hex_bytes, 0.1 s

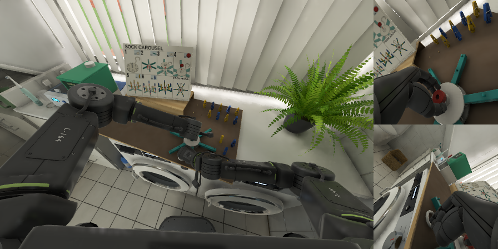R -18 560 269, -8 93 35, -83 -26 50, 0, tips 18 37 68, 14 40 105, 5 37 62, -9 34 56, -19 33 50. L 28 522 369, 1 100 -1, 1 -1 -100, 26, tips 13 -20 105, 20 -59 105, 5 -58 105, -8 -34 56, -18 -33 50. Base. Head 2 49. Camera 584, 0 76 65, 100 0 0

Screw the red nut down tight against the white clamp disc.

800800800800800800FFF800800800800800800800800800800800800800800800800800800800800800C22800813800800813800800818800800800800800800800800800800800800
